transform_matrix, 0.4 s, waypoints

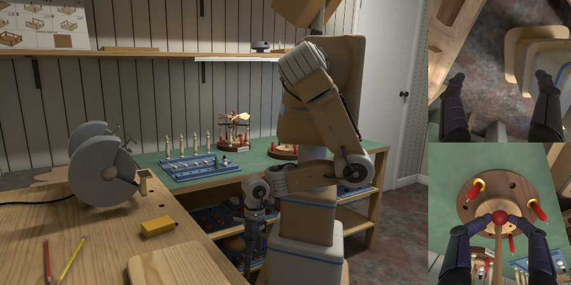R 139 -619 867, 20 5 -98, -18 98 1, 25, tips 0 -21 146, 0 21 146. L 130 290 705, 0 0 -100, 0 -100 0, 126, tips 0 75 146, 0 -74 147. Base. Camera -61 1033 1263, 38 -89 -24, -92 -39 -1
right matrix: -0.963 -0.182 0.197 0.139 -0.175 0.983 0.050 -0.619 -0.203 0.014 -0.979 0.867; gripper: 0.025; thumb: 0.000 -0.021 0.146; index: 0.000 0.021 0.146
left matrix: 1.000 0.000 -0.001 0.130 0.000 -1.000 0.002 0.290 -0.001 -0.002 -1.000 0.705; gripper: 0.126; thumb: 0.000 0.075 0.146; index: 0.000 -0.074 0.147
base: 0.000 0.000 0.000

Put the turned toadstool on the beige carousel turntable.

right matrix: -0.964 -0.181 0.197 0.138 -0.174 0.983 0.050 -0.618 -0.203 0.014 -0.979 0.866; gripper: 0.010; thumb: 0.000 -0.003 0.139; index: 0.000 -0.006 0.134
left matrix: 1.000 0.000 -0.002 0.130 0.000 -1.000 0.002 0.290 -0.002 -0.002 -1.000 0.705
